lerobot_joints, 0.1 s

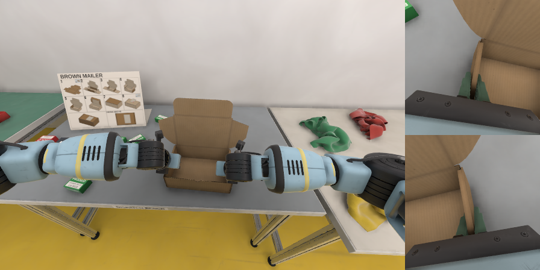R joints 100 30 -95 111 40 -83 92, 526 -108 25, 52 -5 -85, -11 -99 0, 9. L joints 110 36 -102 111 46 -68 80, 553 126 47, 53 -7 -85, -12 -99 0, 10. Torso joints 407. Base. Head 0 42. Camera 195 0 520, 75 0 -67, 0 -100 0
{"right_j1.pos": 99.9, "right_j2.pos": 30.4, "right_j3.pos": -94.9, "right_j4.pos": 111.0, "right_j5.pos": 40.2, "right_j6.pos": -83.1, "right_j7.pos": 92.4, "right_grip.pos": 8, "left_j1.pos": 109.7, "left_j2.pos": 35.8, "left_j3.pos": -102.3, "left_j4.pos": 110.6, "left_j5.pos": 46.4, "left_j6.pos": -68.0, "left_j7.pos": 80.1, "left_grip.pos": 9, "t1.pos": 407.1, "forward.pos": 0.0, "left.pos": 0.0, "turn_left.pos": 0.0, "pan.pos": -0.1, "tilt.pos": 41.9}

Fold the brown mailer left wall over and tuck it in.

{"right_j1.pos": 99.8, "right_j2.pos": 30.8, "right_j3.pos": -95.2, "right_j4.pos": 111.4, "right_j5.pos": 39.1, "right_j6.pos": -82.9, "right_j7.pos": 92.7, "right_grip.pos": 0, "left_j1.pos": 108.3, "left_j2.pos": 35.3, "left_j3.pos": -103.4, "left_j4.pos": 109.3, "left_j5.pos": 44.8, "left_j6.pos": -67.0, "left_j7.pos": 80.3, "left_grip.pos": 8, "t1.pos": 405.2, "forward.pos": 0.1, "left.pos": -0.1, "turn_left.pos": 0.0, "pan.pos": -0.1, "tilt.pos": 41.9}
